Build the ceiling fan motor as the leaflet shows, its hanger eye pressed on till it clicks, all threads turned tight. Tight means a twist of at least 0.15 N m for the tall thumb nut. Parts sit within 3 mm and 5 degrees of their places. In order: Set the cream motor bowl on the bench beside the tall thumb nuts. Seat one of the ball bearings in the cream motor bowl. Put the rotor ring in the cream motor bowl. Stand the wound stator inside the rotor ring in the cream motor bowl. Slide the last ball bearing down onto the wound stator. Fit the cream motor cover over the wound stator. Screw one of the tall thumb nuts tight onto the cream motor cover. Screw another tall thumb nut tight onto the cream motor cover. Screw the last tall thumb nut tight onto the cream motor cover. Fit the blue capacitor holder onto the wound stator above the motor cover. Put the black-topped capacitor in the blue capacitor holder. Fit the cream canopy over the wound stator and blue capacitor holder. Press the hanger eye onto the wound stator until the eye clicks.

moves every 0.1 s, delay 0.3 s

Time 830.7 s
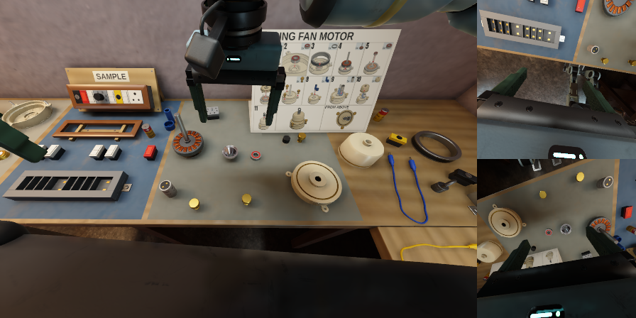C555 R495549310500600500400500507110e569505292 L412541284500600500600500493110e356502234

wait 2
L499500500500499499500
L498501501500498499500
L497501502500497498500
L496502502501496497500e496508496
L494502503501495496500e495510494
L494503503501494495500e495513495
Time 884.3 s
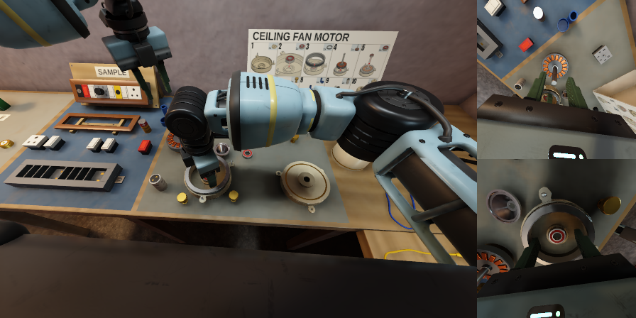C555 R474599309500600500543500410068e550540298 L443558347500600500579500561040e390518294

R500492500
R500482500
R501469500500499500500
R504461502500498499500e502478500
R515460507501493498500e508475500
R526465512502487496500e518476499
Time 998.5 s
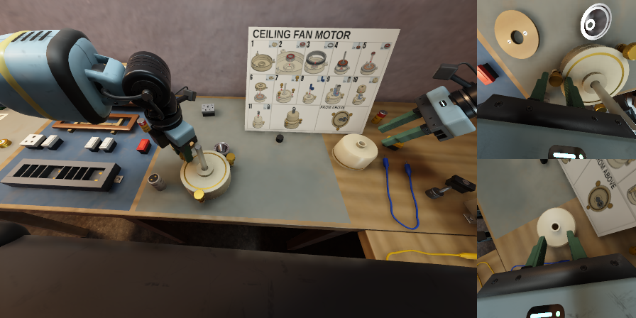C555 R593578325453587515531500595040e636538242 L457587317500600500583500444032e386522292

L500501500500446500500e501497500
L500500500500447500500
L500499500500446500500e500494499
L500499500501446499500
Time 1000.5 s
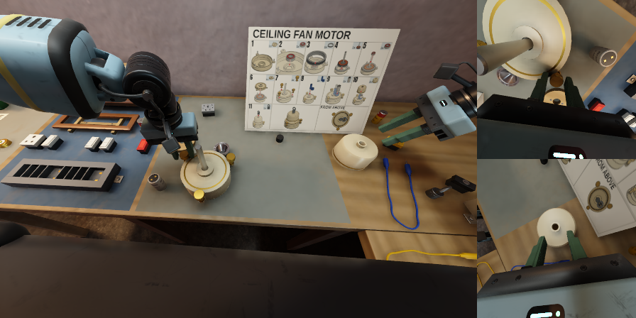C555 R593577325453587515531500595040e636537242 L457588317500600500403500476032e388512291

L500500500499524500494
L500500500500546500500
L500500500500555500500e498504500
L500500500500556500500
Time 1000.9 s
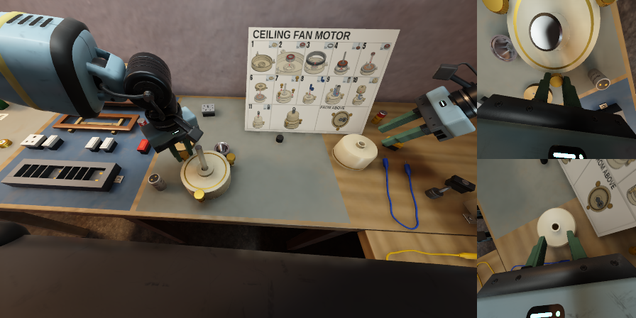C555 R594578325453587515531500595040e636538242 L457588317500600500423500437024e389511291

L500500500500556501500
L500500500500557501500
L500500500499557501500e499504501
L501500500499557501500
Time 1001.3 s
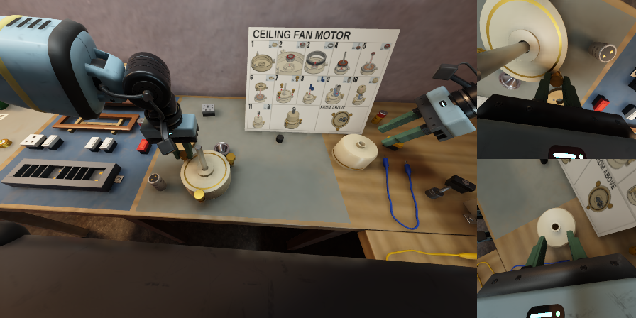C555 R594578325453587515531500595040e636538242 L457588317500600500400500505024e388513291

L501500500500557500500
L501500500500556500500e498504500
L501500500500556500500
L501500500499557500500
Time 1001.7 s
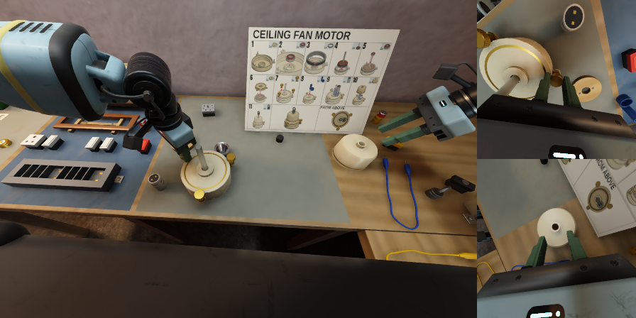C555 R594578325453587515531500595040e636538242 L457588317499600500437500578024e387516292

L501500499499557500500e498504500
L501500499499557500500
L501500499499557500500
L501500499499557500500e498503500
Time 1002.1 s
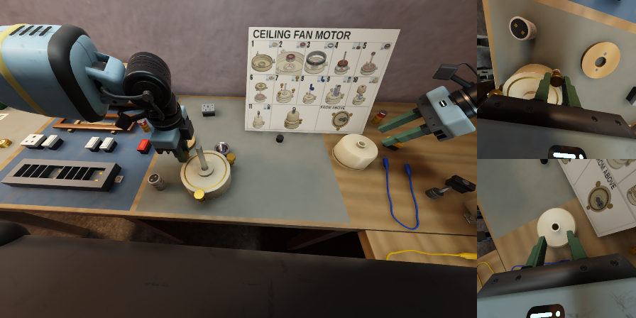C555 R594578325453587515531500595040e636538242 L457588318500600500515500599024e387518292

L500500500500557500500
L500500500500554500490
L500500500500540500500
L500500500500527501500
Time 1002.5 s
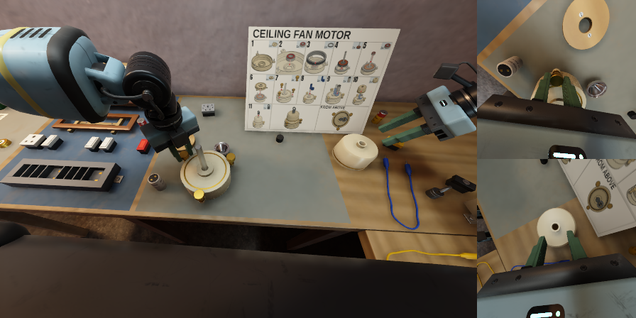C555 R593577325453587515531500595040e636538242 L457588317500600500583500556024e386520292

L500500500500529501500e500498500
L501500500500534500500
L501500500500525500500
hold
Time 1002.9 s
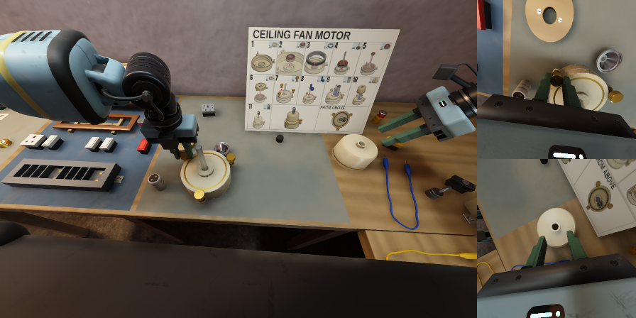C555 R594578325453587515531500595040e636538242 L457588317500600500600500499023e386522292

hold
L501500500500501500500
hold
L501500500500501500510
